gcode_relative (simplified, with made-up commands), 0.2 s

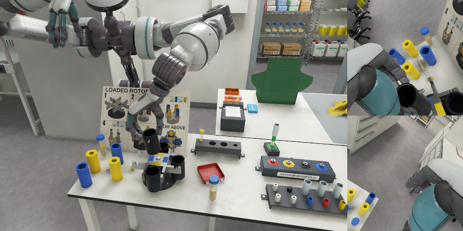R 601 24 518, 0 0 -100, 100 0 0, 119, tips 21 -14 152, 30 130 154, 6 130 155. L 762 344 226, 0 14 -99, -10 98 14, 46, tips 21 -24 153, 30 -91 154, 6 -90 154. Base. Camera 1454 551 698, -86 -14 -50, -15 99 -3

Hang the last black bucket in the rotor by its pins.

T2 G91 G1 X-4.8 Y-37.1 Z-2.9 A0.8 B0.0 C-3.8 S31.1
